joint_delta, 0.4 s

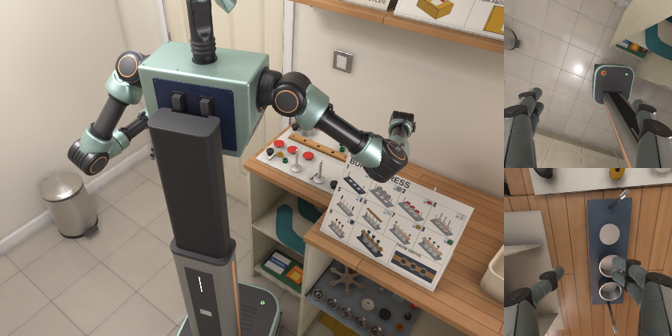R joints -9 58 88 58 -80 18, 383 -549 126, 0 0 -100, 94 -34 0, 70, tips 0 -44 146, 12 43 147, -12 43 146. L joints -39 26 138 20 -95 109, 214 282 127, 0 0 -100, 0 -100 0, 126, tips 0 75 145, 12 -74 147, -12 -74 147. Torso joints 931. Base. Camera -882 -474 1203, 70 26 -66, 33 -94 -3

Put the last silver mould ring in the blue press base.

R501498501497498501501i500500500m500500500 L501506498505503503500 B504506538
